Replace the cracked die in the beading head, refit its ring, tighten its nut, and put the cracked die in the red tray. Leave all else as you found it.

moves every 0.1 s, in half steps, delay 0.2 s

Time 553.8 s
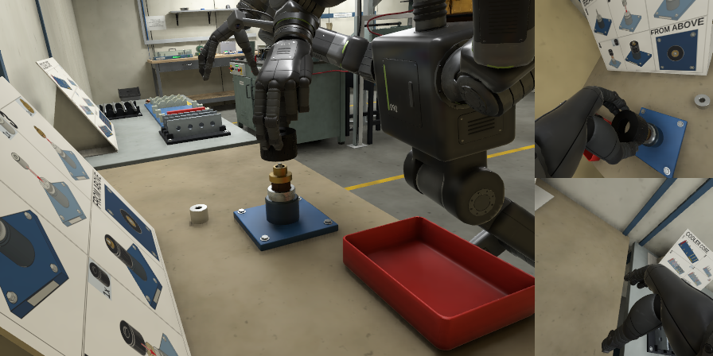C520 R481522485500600500401500483096t515488623i521606624m504606625r487607622l472604602e513499564 L504537396500600500537500593047t514485624i524423625m506423625r490457556l478458551e564472364

L482542588502538501500e415572502
L486558573502540501500e413598491
L492578552502540501500e433596486
L497592534501538502500e457576490
L499592518501534502500
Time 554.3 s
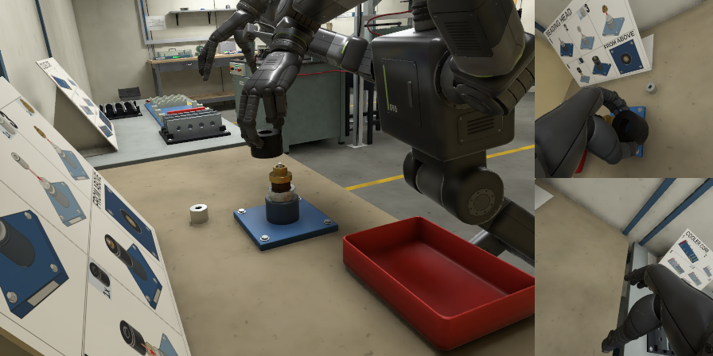C520 R481523486500600500401500483096t515488623i521606624m504606625r487607622l472604602e513499564 L499547418500600500565500576047t514485624i524423625m506423625r490457556l478458551e545489365

L502580507500528500500
L502558501500516500500
L502534499
L502514499
hold
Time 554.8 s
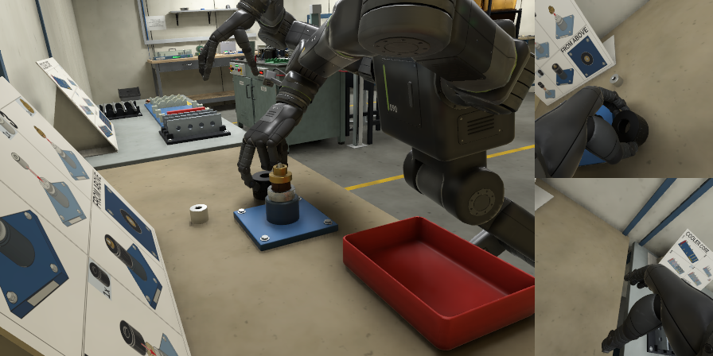C520 R481523485500600500401500483096t515488623i521606624m504606625r487607622l472604602e513499564 L498567421500600500581500559047t514485624i524423625m506423625r490457556l478458551e541498363

L502510499501500498500
hold
Lt505458487m500520494
L500496500500500500500
hold
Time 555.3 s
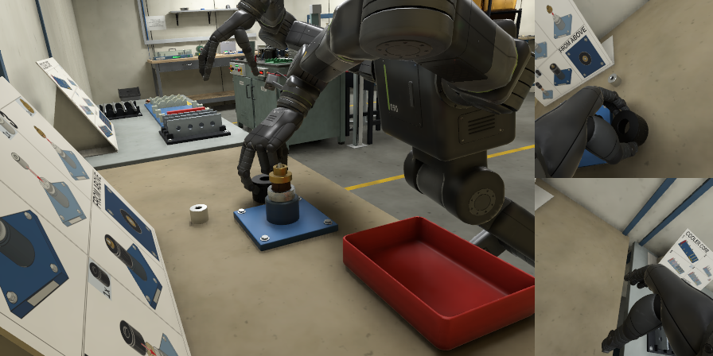C520 R481523486500600500401500483096t515488623i521606624m504606625r487607622l472604602e513500564 L498568421499600500581501558047t514485624i524423625m506423625r490457556l478458551e541498363

hold
L504498499
hold
L502496501
hold
hold
